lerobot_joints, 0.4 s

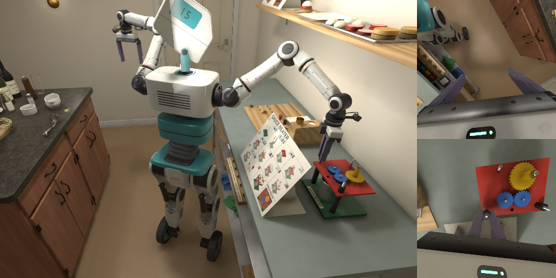R joints 151 42 73 92 45 64 -51, -13 -681 177, 0 0 -100, -98 -19 0, 20. L joints 138 -9 93 86 43 97 101, 329 501 384, 0 0 -100, 0 100 0, 128. Torso joints 397. Base. Camera -961 -508 835, 77 29 -56, 35 -94 -1
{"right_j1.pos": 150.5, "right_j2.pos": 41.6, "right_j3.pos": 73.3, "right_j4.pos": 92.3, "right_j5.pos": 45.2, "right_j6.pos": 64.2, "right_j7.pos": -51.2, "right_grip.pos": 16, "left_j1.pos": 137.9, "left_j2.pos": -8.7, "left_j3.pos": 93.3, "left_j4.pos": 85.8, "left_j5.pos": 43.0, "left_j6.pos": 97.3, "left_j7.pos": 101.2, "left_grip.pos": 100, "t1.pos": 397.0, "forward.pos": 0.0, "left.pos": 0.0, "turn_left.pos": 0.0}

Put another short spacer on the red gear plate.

{"right_j1.pos": 150.4, "right_j2.pos": 42.4, "right_j3.pos": 74.2, "right_j4.pos": 92.8, "right_j5.pos": 45.7, "right_j6.pos": 62.7, "right_j7.pos": -51.5, "right_grip.pos": 0, "left_j1.pos": 137.9, "left_j2.pos": -8.8, "left_j3.pos": 93.3, "left_j4.pos": 85.8, "left_j5.pos": 43.0, "left_j6.pos": 97.3, "left_j7.pos": 101.2, "left_grip.pos": 100, "t1.pos": 397.0, "forward.pos": 0.0, "left.pos": 0.0, "turn_left.pos": 0.0}
